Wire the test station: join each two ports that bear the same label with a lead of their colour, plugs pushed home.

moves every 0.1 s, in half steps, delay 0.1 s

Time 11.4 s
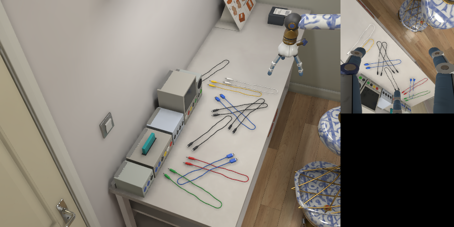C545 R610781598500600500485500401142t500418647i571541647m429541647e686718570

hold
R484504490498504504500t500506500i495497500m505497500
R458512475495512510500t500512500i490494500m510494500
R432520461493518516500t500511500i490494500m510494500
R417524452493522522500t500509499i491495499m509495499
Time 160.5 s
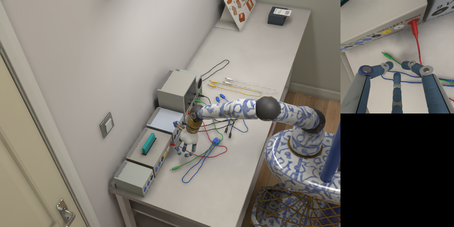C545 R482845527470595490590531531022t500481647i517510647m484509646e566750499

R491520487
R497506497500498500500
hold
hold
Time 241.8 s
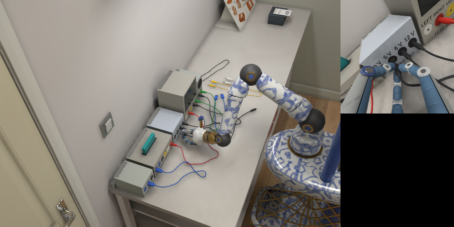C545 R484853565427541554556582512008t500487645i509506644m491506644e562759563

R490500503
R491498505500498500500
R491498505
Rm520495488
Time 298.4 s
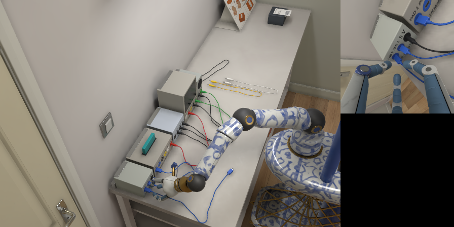C545 R450843479430564533558577472030t500477647i520511647m480511647e548775511

hold
hold
R499504511507500515500
R502510524513500528500
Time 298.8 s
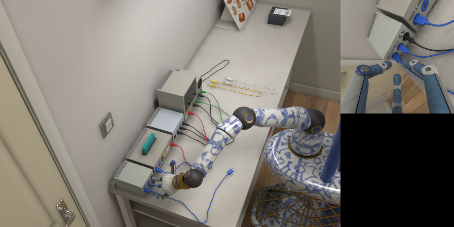C545 R450842479433567532561574471030t500477647i520511647m480511647e548774512

R505516527514500532500
R504520526514500532500
R501522523516500534500
R501524520516500534500
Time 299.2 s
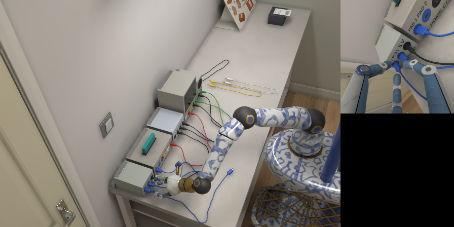C545 R450845485419545538541589481030t500477647i520511647m480511647e549773512

R502530514514500532500
R501532510514500532500
R501530504511500522500
R501524502506500513500m500501500
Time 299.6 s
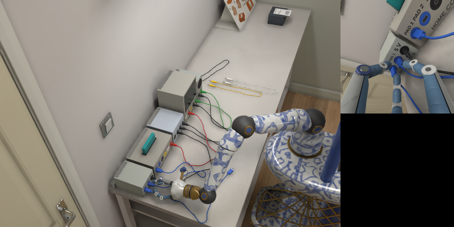C545 R451851488411521541519598491029t500477647i520510647m480510647e547781507

R503516503i500502500
R501510502m501505500
Ri501503500
Ri501504501m500506501
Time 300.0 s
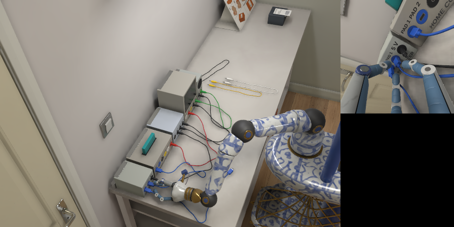C545 R451853488410516541515599492027t500477647i519510646m481508646e547786505

Rm500506501
R500502503t500503500i498501501m502503501
R501502507500502497500t500505500i496498500m504500501
R502504512502502496500t500505500i495497500m504499501
R501502510502502496500t500505500i495497500m504498500
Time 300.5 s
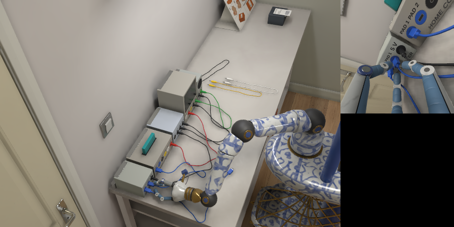C545 R451853488411517542515599493022t500481647i516510647m483509647e547786505

Rt500505500i496498500m505498500
Rt500505500i496497500m505498500
Rt500505500i496497500m505498500
Rt500502500i498498499m503499499
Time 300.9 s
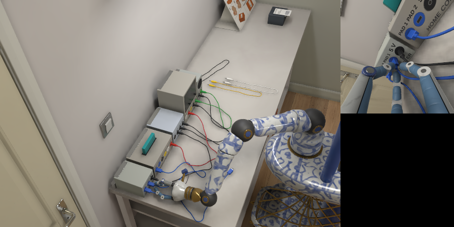C545 R451854489411518542517598493012t500487647i512507647m487506647e547785505

Rt500507497i491494495m510495495
R496496498t500502499i496497498m505498498
R492494494t500507496i491494495m511495494
R490494495t500503499i495497498m507497497
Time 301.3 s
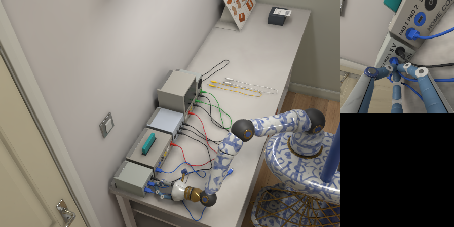C545 R451853489411518543517598493002t500491645i507504645m491504646e547785505

R488498502i496498498m506497497
R485498507
R482500510
R481500511
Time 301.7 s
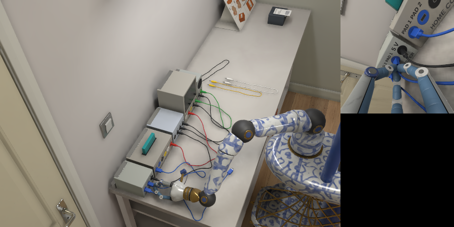C545 R450853488411518542517598493001t500492645i507504645m492505645e547786505

R479500513t500503499i495497498m507496497
R475498514t500504498i493496497m507496496
R473498515t500505498i492495497m508495496
Rt500505497i491494496m509494495
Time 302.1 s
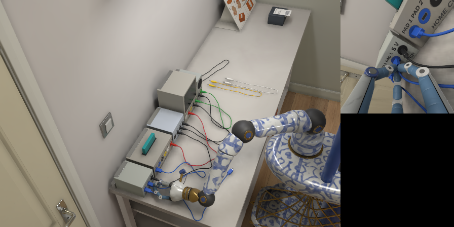C545 R449853488411519542517598493001t500493645i508505644m493505644e547787505

Rt500506497i490494496m510493495
Rt500507496i489493494m511493494
Ri488493494m512492494
R478500514t500508496
R487500509t500502498i493496497m506495496
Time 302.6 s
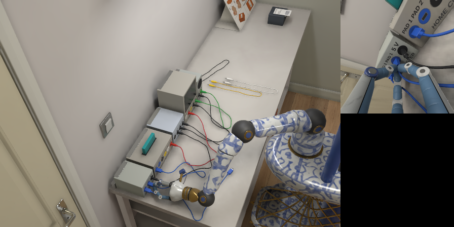C545 R449853488411519542517598493001t500493644i508505644m493505644e546787505

R495502504t500492501i503502501m496501501
R498502504t500486502i511506503m488506502
R497500503499500498500t500485502i512507503m487507503
R501500502494500490500t500491501i512507503m487508503
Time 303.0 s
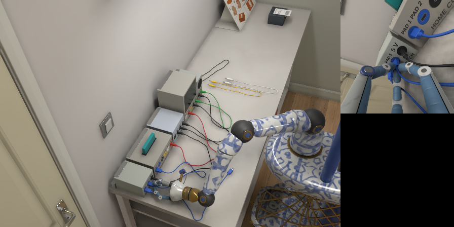C545 R449853489411518542517598493014t500483646i513507645m488506644e546787505

R506498498489500478500i510506502m490507503
R509488495488500474500m491507502
R510478494488500471500i506503501
R512472495488500471500
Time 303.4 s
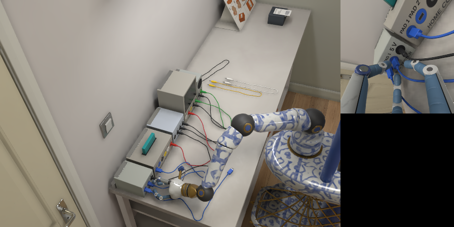C545 R450852488416535541532594485034t500477646i523513647m479513647e547781509

R510470497487500472500i501500500
R507472496487500472500i496498499m502498499
R506472498487500472500i495497499m504497499
R506470498487500472500m505497499
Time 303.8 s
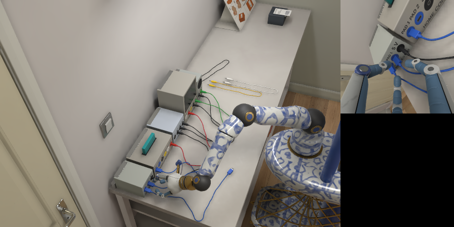C545 R453847487425556536551583477036t500477646i523513647m476514647e548772514

R506474498488500474500m503498500
R503482500491500484500
hold
hold
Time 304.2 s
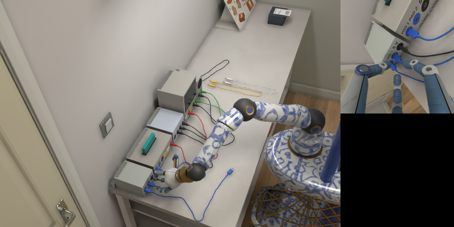C545 R454842487435569531562573471031t500477646i520512646m480512647e549769519

hold
R520486496500504500500t500501500i498499499m503498499
R542472491502512499500t500505498i493496497m507496497
R550472494500522497500t500501499i498499499m502498499
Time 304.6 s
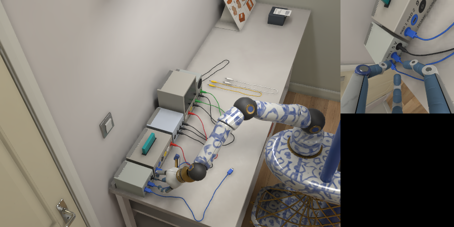C545 R457841486435569533562572469028t500477646i519511646m481511646e550767519

R550484500497532497500t500499501i502501501m498501501
R549494505497538497500
R552498508499540496500t500499501
R553498510499540496500
